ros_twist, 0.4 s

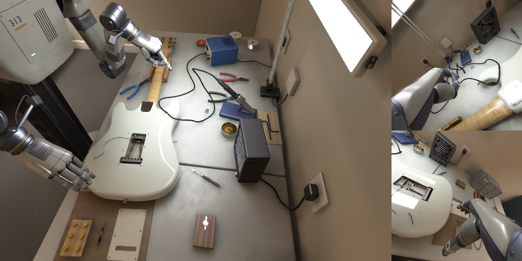R 388 -316 157, 0 0 -100, 100 0 0, 96, tips 15 -12 123, 21 106 124, 4 106 125, -13 107 122, -28 104 102. L 429 174 173, 13 3 -99, -97 -19 -13, 0, tips 33 -78 95, 28 -106 124, 6 -40 64, -10 -37 59, -22 -37 55. Base. Camera 806 -482 716, -19 58 -79, 95 31 0

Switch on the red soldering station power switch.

right_twist: {linear: {x: 0.000, y: 0.000, z: 0.000}, angular: {x: 0.00, y: 0.00, z: 0.00}}
right_gripper: {position: 0.096}
right_thumb: {thumb_x: 0.000, thumb_y: 0.000, thumb_z: 0.000}
right_index: {index_x: 0.000, index_y: 0.000, index_z: 0.000}
right_middle: {middle_x: 0.000, middle_y: 0.000, middle_z: 0.000}
right_ring: {ring_x: 0.000, ring_y: 0.000, ring_z: 0.000}
right_little: {little_x: 0.000, little_y: 0.000, little_z: 0.000}
left_twist: {linear: {x: 0.035, y: 0.006, z: 0.025}, angular: {x: 0.10, y: -0.21, z: -0.02}}
left_gripper: {position: 0.000}
left_thumb: {thumb_x: 0.000, thumb_y: 0.000, thumb_z: 0.000}
left_index: {index_x: 0.000, index_y: 0.000, index_z: 0.000}
left_middle: {middle_x: 0.000, middle_y: 0.000, middle_z: 0.000}
left_ring: {ring_x: 0.000, ring_y: 0.000, ring_z: 0.000}
left_little: {little_x: 0.000, little_y: 0.000, little_z: 0.000}
cmd_vel: {linear: {x: 0.000, y: 0.000}, angular: {z: 0.000}}
